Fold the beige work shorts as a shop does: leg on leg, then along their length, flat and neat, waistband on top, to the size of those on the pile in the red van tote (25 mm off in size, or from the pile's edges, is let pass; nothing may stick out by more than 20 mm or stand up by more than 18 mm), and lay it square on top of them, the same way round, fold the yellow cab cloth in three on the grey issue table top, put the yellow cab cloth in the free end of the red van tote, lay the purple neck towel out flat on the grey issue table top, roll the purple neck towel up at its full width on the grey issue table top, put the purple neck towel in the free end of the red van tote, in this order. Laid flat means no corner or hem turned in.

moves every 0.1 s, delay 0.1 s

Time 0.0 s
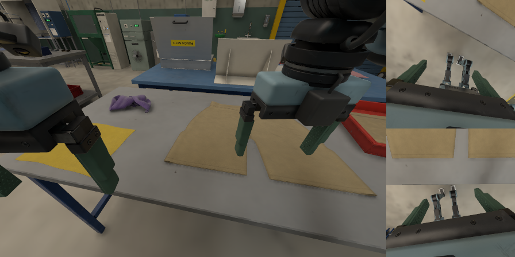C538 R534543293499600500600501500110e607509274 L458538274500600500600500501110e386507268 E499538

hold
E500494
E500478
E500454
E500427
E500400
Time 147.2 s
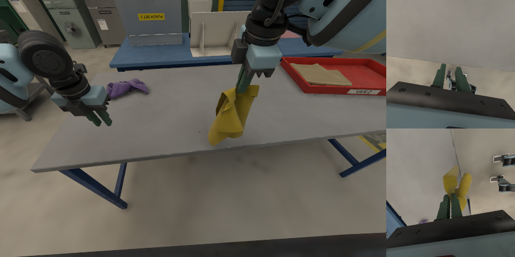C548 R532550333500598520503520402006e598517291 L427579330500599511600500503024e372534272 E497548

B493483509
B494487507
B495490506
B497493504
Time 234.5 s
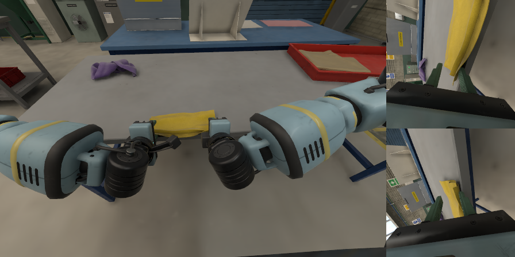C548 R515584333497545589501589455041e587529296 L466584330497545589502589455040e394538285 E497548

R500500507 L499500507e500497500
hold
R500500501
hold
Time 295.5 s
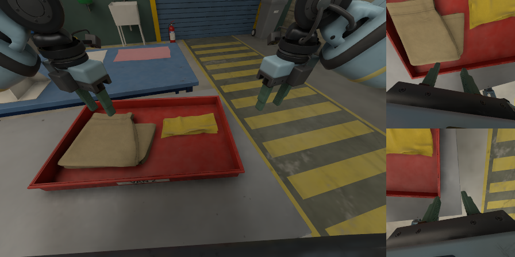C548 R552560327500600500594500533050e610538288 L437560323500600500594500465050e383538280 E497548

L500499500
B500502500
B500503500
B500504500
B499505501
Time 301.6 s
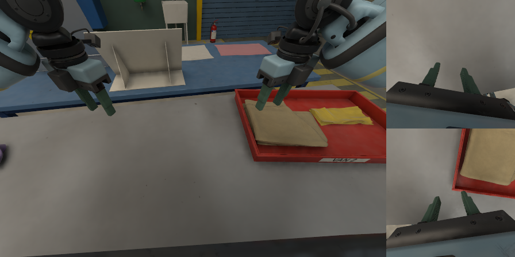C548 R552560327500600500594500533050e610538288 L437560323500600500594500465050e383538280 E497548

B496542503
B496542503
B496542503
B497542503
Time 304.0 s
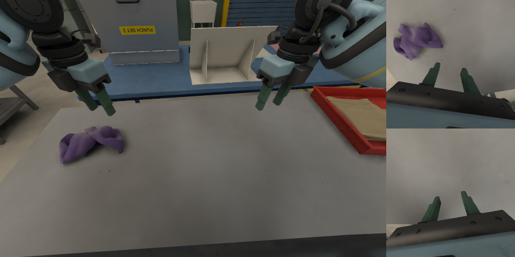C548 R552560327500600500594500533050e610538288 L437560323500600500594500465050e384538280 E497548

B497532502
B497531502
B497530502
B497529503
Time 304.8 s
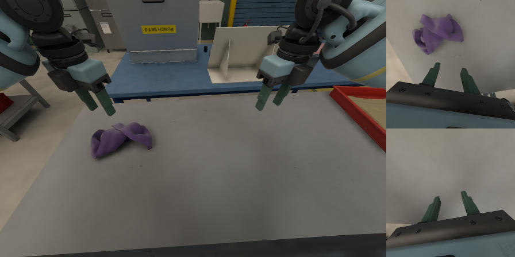C548 R552560327500600500594500533050e610538288 L437560323500600500594500465050e384538281 E497548

B498525502
B498524502
B498522502
B498521502
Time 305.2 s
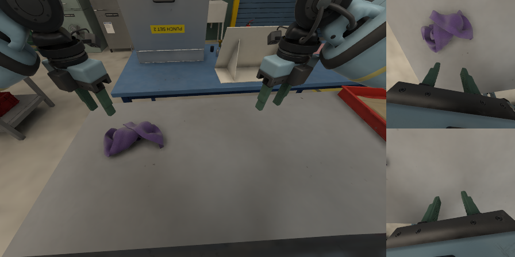C548 R552560327500600500594500533050e610538288 L437560323500600500594500465050e384538281 E497548

B498521502
B498520501
B498519501
B498518501
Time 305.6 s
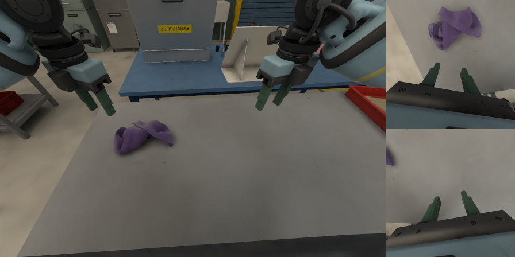C548 R552560327500600500594500533050e610538288 L437560323500600500594500465050e384538280 E497548

B499517502
B499516502
B499515501
B499514501
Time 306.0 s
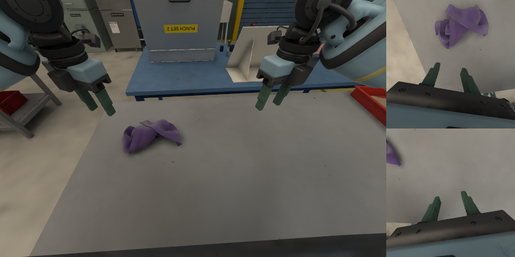C548 R552560327500600500594500533050e610538288 L437560323500600500594500465050e384538280 E497548

B499512501
B499511501
B499510500
B499509501
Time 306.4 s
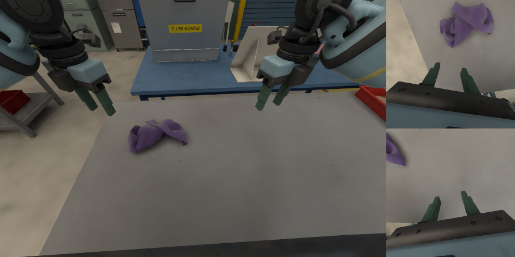C548 R552560327500600500594500533050e610538288 L437560323500600500594500465050e384538280 E497548

B499508501
B499507501
B499506500
B500505500
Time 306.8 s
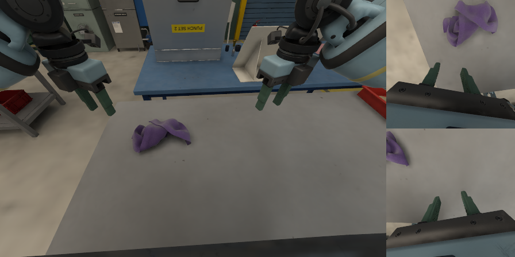C548 R552560327500600500594500533050e610538288 L437560323500600500594500465050e384538280 E497548

B500504500
B500503500
hold
hold
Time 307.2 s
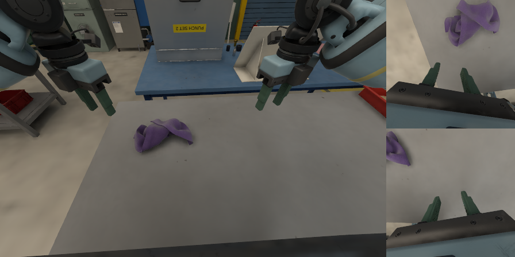C548 R552560327500600500594500533050e610538288 L437560323500600500594500465050e384538280 E497548

hold
R498501500500502501500 L500501503500502500494
R495502499500505501500e501496499 L500502505500505500500e500496500
R493503498500506502500e502494499 L501503507500506500500e500493499
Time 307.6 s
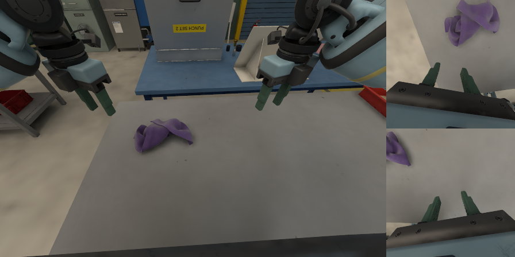C548 R552560327500600500595500532050e610538288 L437560323500600500593500464050e384538281 E497548

R492503498501507502500e502495498 L500503508500506500500e500494500
R492504498501508502500e501496499 L501504508500508500500e502495501
R491505498500508503500e501495499 L501505509500509500500e502495501
R490505498500509503500e501494498 L501505510500509500500e501494501
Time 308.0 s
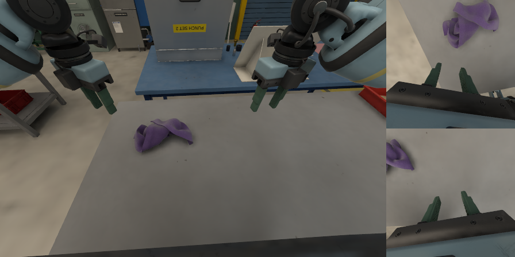C548 R549561327497600501598502522050e610536288 L438561326500600500589500454044e384535281 E497548

R489505498501509503500e501491498 L501505510500509500500e502491501
R488505498501510503500e501490498 L501504511500510500500e503488501
R488506498500511503500e500496499 L501506511500511500500e503490502
R487506499501511504500e499501501 L502507512501511500500e504493502
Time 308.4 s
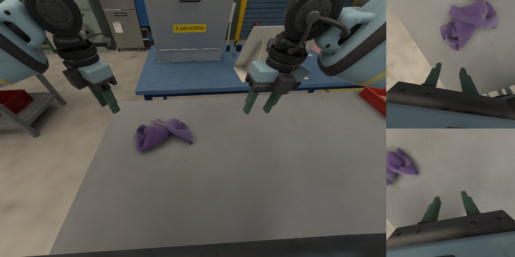C548 R544564326493600502599506508050e611532287 L438563331500600499582500442044e385532281 E497548

R487507499501512504500 L502506513501511500500e506496504
R487507499501512504500 L502506513500512500500e507499505
R486507499501512504500 L502507512500513500500
R485509499500513504500 L502508512500513500500
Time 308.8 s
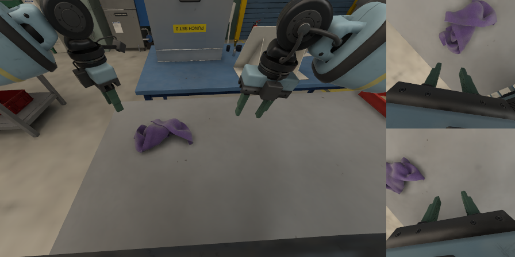C548 R538566325489599505599512491050e610533288 L439566336500600500570500429044e388530283 E497548

R485508499501514504500 L503508513501513500500
R485508499501514504500 L503508513500513500500
R485508499501514504500 L503508513500514501500
R485509499501514504500 L503509513500514501500
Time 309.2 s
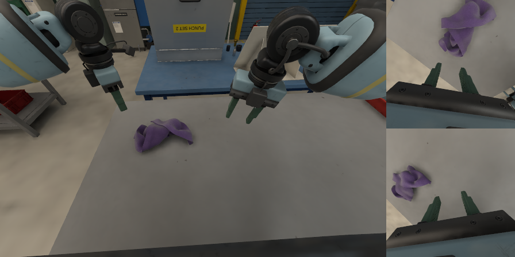C548 R532570325485598509594518471050e608535289 L440570341500600500555500417044e391531286 E497548

R485509500501514504500 L504509512500514500500
R485510500501514504500 L504509512501514500500
R484510500501514505500 L505509512501515500500
R484510500501514505500 L505510512500515500500
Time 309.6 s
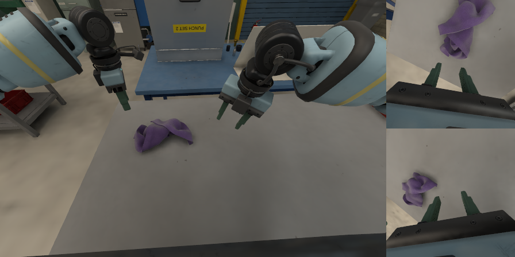C548 R525574325481597514585523452050e606537291 L442573347500600500536500407044e396533288 E497548

R485510500501515504500 L504510512500514500500
R485510500501514504500 L504510511500514500500
R484510500502513504500e493501504 L505509510500515500500
R485510501504513503500e490500505 L505509510500515500500
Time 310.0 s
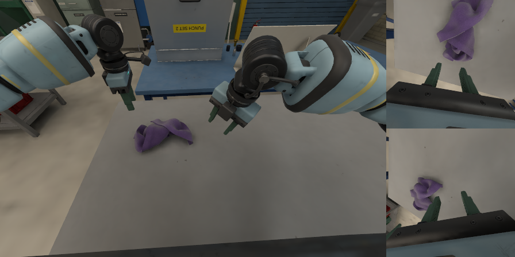C548 R519578325479596520571529436050e603540293 L444578352500600500515500401044e400535291 E497548

R486509502505513502500 L505510510501514500500
R486510502505513502500 L505510510501514500500
R486510503505512503500 L505510510500514500500
R486510503504512503500 L506510509500514500500
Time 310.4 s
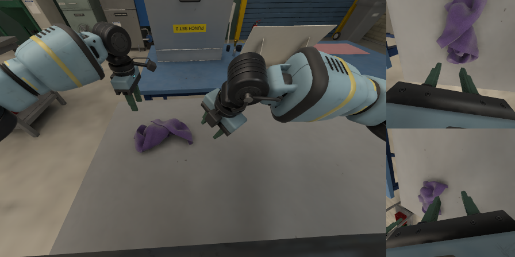C548 R512582326481593530556536425050e598541295 L446582356500600500493500400044e405537293 E497548

R487511503504512502500 L506510508500514501500e511501504
R487511503504512502500 L506509508500514501500e511500503
R488510503505511502500 L505509509500513500500
R489510504504511502500 L506510508500513500500
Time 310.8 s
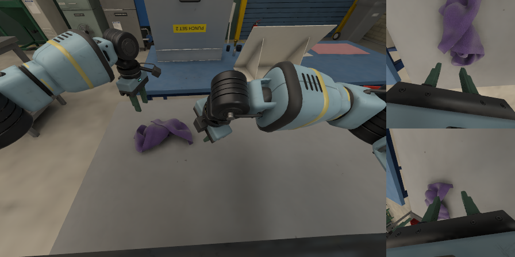C548 R507587328484591539541542419050e592544298 L449586360500600500473500404044e410538295 E497548

R489510504504510502500 L506510507501513500500
R488509503504510502500 L506509506501512500500
R489509503504510501500 L504509506500511500500
R490508503503509501500 L505508506500511500500
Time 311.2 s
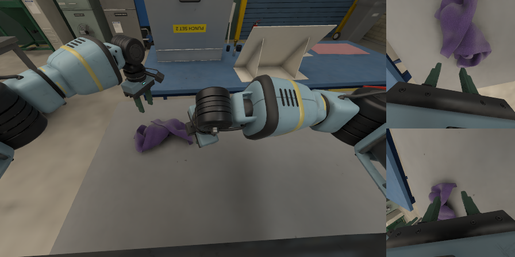C548 R502592329488588547526548416050e585547300 L451591363500600500455500411044e414540296 E497548

R491508503503508502500 L505508506500510500500
R491508503503508502500 L505507505500509500500
R492508503503508501500 L505507504500509500500
R493507502503507501500 L504506504500508500500
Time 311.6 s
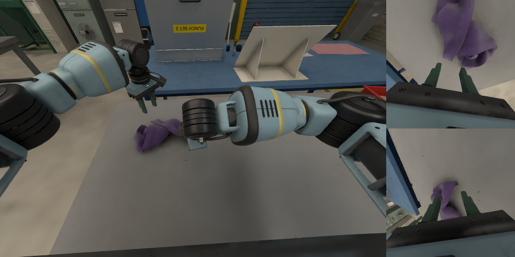C548 R498595331493585552514552416050e579550301 L453594365500600500442500419044e419542297 E497548

R493506502503506501500 L504506504500507500500
R494506502502505501500 L503505503500506500500
R495505502502505501500 L503505502500505500500
L502503502501503500500
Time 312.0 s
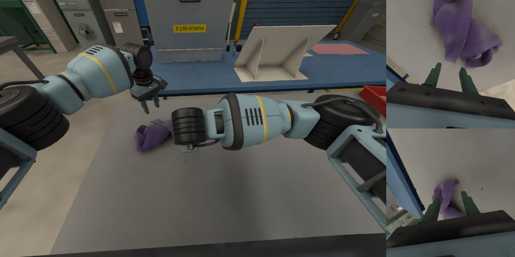C548 R495598332497583556506556417050e574552302 L455597367500600500433500426044e422543298 E497548

hold
hold
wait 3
L499499500
hold
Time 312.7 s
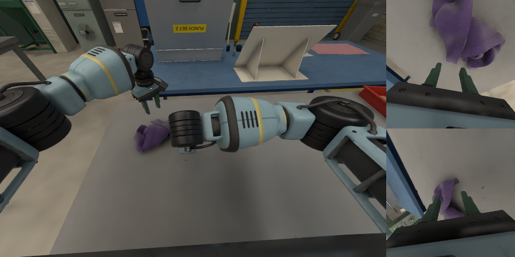C548 R494599332498582557503557418050e572553302 L455597367500600501431501427044e423544298 E497548

hold
hold
R498500501500502500494 L498501498502500499496
R497500501501504500500 L497501496504500497500
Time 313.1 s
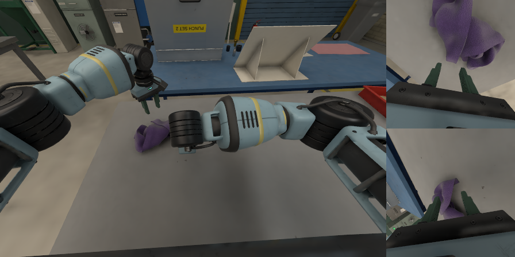C548 R494599332498582557503557418050e572553302 L455597367500600501431501427042e422543298 E497548

R495500502501505500500 L495501495505499495500
R495501502501506499500 L495501494506499493500
R496501503502507499500 L495502494508499492500
R496501503502508500500 L495502494509499492500
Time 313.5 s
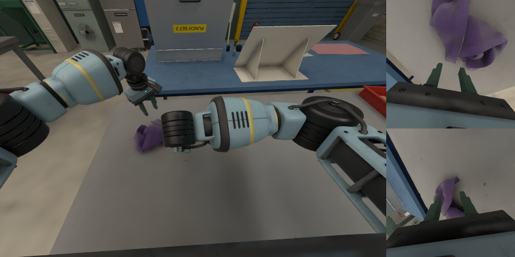C548 R492599333503582558497558419044e568553302 L453598365508599510433513427040e411545295 E497548

R496502503502509500500 L496502495509499492500
R496502504502509500500 L496503496509499491500
R497503504502509500500e485493501 L497504497510499490500
R498504504502510499500e485487502 L497504497511498490500
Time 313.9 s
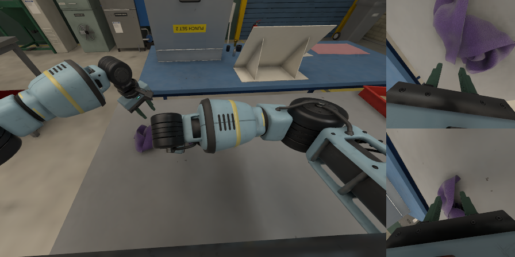C548 R491600335511580559486560421044e562554303 L451598363520595524437531429040e397549289 E497548

R498503504503510499500e485494500 L499504498511498490500
R499504504503510500500e487500499 L500504499510499490500
R499504505502509500500e487496499 L501505500510499491500
R500505504502508499500e487492500 L501507501509499492500
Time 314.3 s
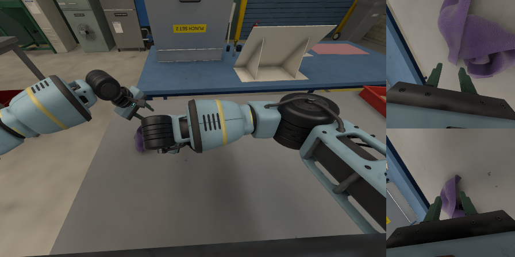C548 R490601336520577560475563427044e556551303 L451600363532586539444550434040e387554282 E497548

R500504505504505499500e491493500 L502507503508500493500
R501506504505502499500 L502510502506500494500
R502505505505501498500 L503511503506500495500
R502506505504500498500 L503511503505500496500
